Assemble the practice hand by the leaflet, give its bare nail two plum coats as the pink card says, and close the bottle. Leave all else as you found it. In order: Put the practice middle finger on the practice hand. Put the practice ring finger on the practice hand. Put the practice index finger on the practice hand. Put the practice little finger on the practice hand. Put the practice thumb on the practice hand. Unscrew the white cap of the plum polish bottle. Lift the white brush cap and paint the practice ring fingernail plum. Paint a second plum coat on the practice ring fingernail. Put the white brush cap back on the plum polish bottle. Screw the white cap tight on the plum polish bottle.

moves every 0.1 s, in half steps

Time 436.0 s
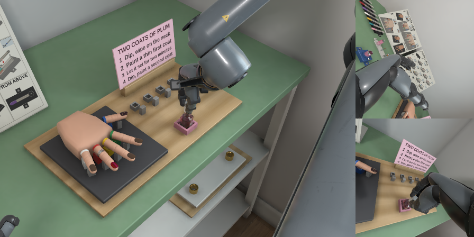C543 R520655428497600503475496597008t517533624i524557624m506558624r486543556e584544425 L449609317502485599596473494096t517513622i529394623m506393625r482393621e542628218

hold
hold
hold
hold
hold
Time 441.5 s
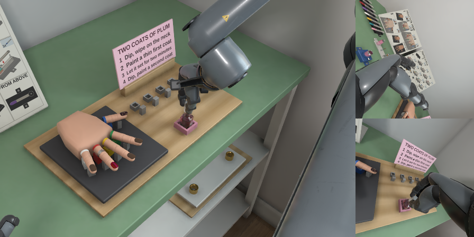C543 R520655428497600503475496597008t517533624i524557625m506559625r486543556e584544425 L449609317502485599596473494096t517513622i529394623m506393625r482393621e542628218

hold
hold
hold
hold
hold
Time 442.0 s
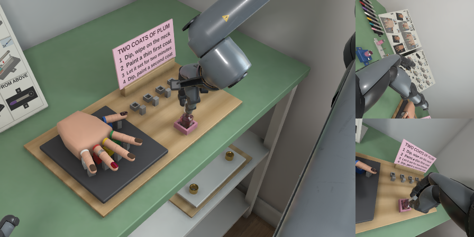C543 R520655428497600503475496597008t517533624i524557625m506559625r486543556e584544425 L449609317502485599596473494096t517513622i529394623m506393625r482393621e542628218

hold
hold
hold
hold
hold
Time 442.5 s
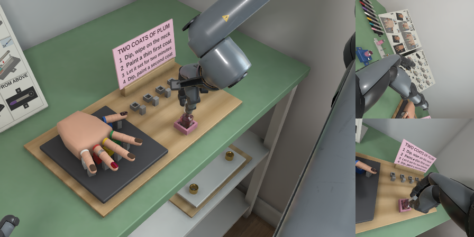C543 R520655428497600503475496597008t517533624i524557625m506559625r486543556e584544425 L449609317502485599596473494096t517513622i529394623m506393625r482393621e542628218

hold
hold
hold
hold
hold
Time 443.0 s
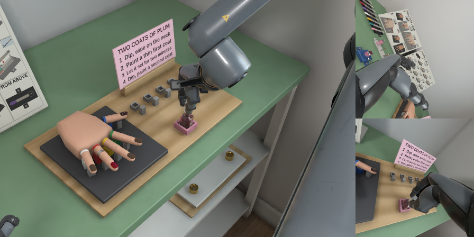C543 R520655428497600503475496597008t517533624i524557625m506559625r486543556e584544425 L449609317502485599596473494096t517513622i529394623m506393625r482393621e542628218

hold
hold
hold
hold
hold
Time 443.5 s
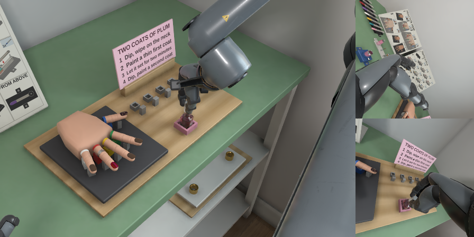C543 R520655428497600503475496597008t517533624i524557625m506559625r486543556e584544425 L449609317502485599596473494096t517513622i529394623m506393625r482393621e542628218

hold
hold
hold
hold
hold
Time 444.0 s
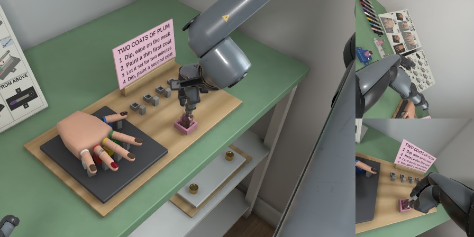C543 R520655428497600503475496597008t517533624i524557625m506559625r486543556e584544425 L449609317502485599596473494096t517513622i529394623m506393625r482393621e542628218

hold
hold
hold
hold
hold
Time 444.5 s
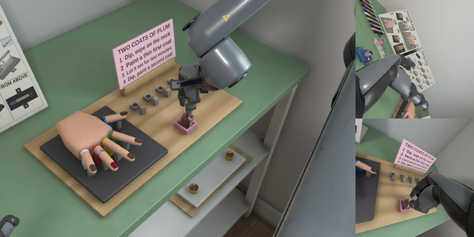C543 R520655428497600503475496597008t517533624i524557625m506559625r486543556e584544425 L449609317502485599596473494096t517513622i529394623m506393625r482393621e542628218

hold
hold
hold
hold
Rt503514496i500493498
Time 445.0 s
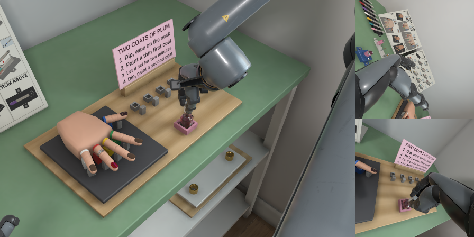C543 R520655428497600503475496597008t517533624i524557625m506559625r486543556e584544425 L449609317502485599596473494096t517513622i529394623m506393625r482393621e542628218

hold
hold
hold
hold
hold
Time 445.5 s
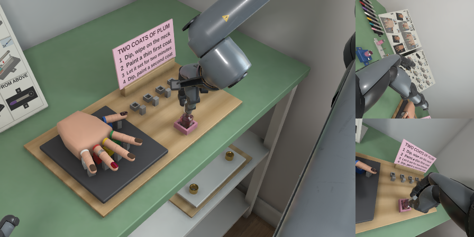C543 R520655428497600503475496597008t518534624i524558625m506559625r486543556e584544425 L449609317502485599596473494096t517513622i529394623m506393625r482393621e542628218

hold
hold
hold
hold
hold
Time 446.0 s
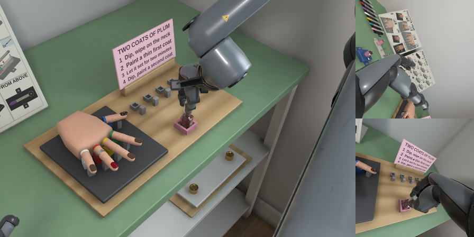C543 R520655428497600503475496597008t518534624i524558625m506559625r486543556e584544425 L449609317502485599596473494096t517513622i529394623m506393625r482393621e542628218

hold
hold
hold
Rt501514496i500492497
hold
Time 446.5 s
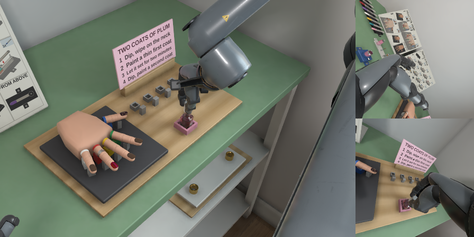C543 R520655428497600503475496597008t518534624i524558625m506559625r486543556e584544425 L449609317502485599596473494096t517513622i529394623m506393625r482393621e542628218

hold
hold
hold
hold
hold
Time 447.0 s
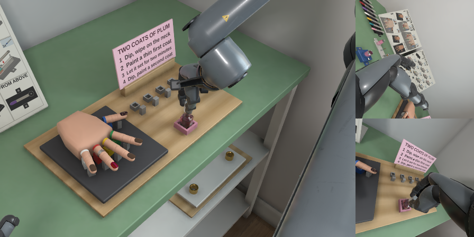C543 R520655428497600503475496597008t517534624i524558625m506559625r486543556e584544425 L449609317502485599596473494096t517513622i529394623m506393625r482393621e542628218

hold
hold
hold
hold
hold
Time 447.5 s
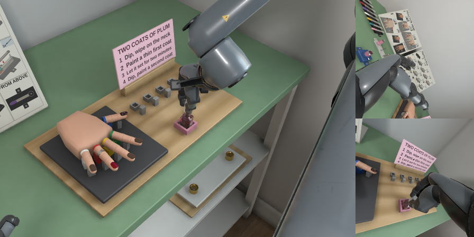C543 R520655428497600503475496597008t517534624i524558625m506559625r486543556e584544425 L449609317502485599596473494096t517513622i529394623m506393625r482393621e542628218

hold
hold
hold
hold
hold
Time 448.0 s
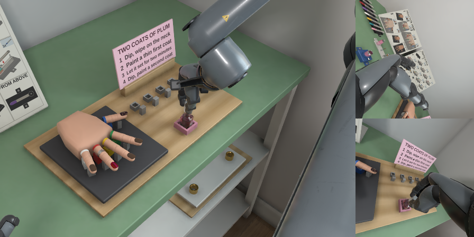C543 R520655428497600503475496597008t517534624i524558625m506559625r486543556e584544425 L449609317502485599596473494096t517513622i529394623m506393625r482393621e542628218

hold
hold
hold
hold
hold
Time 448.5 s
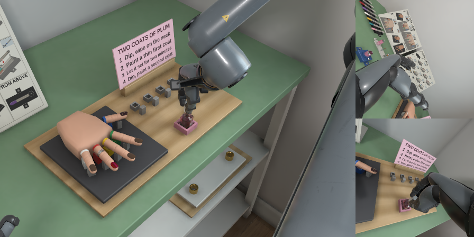C543 R520655428497600503475496597008t517534624i524558625m506559625r486543556e584544425 L449609317502485599596473494096t517513622i529394623m506393625r482393621e542628218

hold
hold
hold
hold
hold
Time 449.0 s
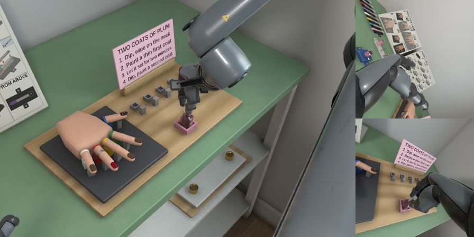C543 R520655428497600503475496597008t517534624i524558625m506559625r486543556e584544425 L449609317502485599596473494096t517513622i529394623m506393625r482393621e542628218

hold
hold
hold
hold
hold
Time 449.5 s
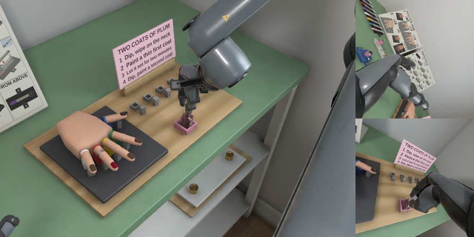C543 R520655428497600503475496597008t517534624i524558625m506559625r486543556e584544425 L449609317502485599596473494096t517513622i529394623m506393625r482393621e542628218

hold
hold
hold
hold
hold
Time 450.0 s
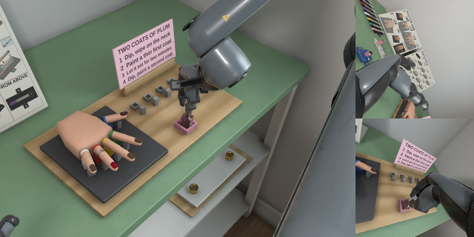C543 R520655428497600503475496597008t517534624i524558625m506559625r486543556e584544425 L449609317502485599596473494096t517513622i529394623m506393625r482393621e542628218

hold
hold
hold
hold
hold
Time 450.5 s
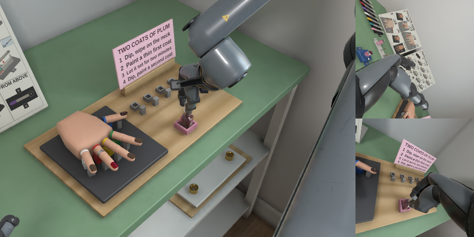C543 R520655428497600503475496597008t517534624i524558625m506559625r486543556e584544425 L449609317502485599596473494096t517513622i529394623m506393625r482393621e542628218

hold
hold
hold
hold
hold
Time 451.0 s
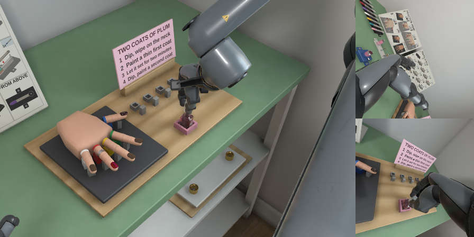C543 R520655428497600503475496597008t517534624i524558625m506559625r486543556e584544425 L449609317502485599596473494096t517513622i529394623m506393625r482393621e542628218

hold
hold
hold
hold
hold
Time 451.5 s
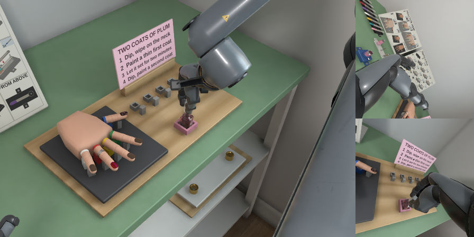C543 R520655428497600503475496597008t517534624i524558625m506559625r486543556e584544425 L449609317502485599596473494096t517513622i529394623m506393625r482393621e542628218

hold
hold
hold
hold
hold
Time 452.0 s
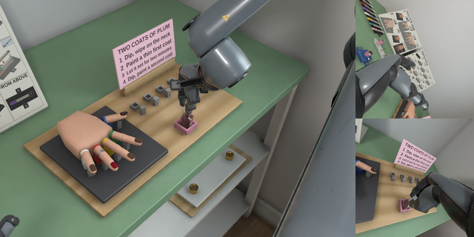C543 R520655428497600503475496597008t517534624i524558625m506559625r486543556e584544425 L449609317502485599596473494096t517513622i529394623m506393625r482393621e542628218

hold
hold
hold
hold
hold
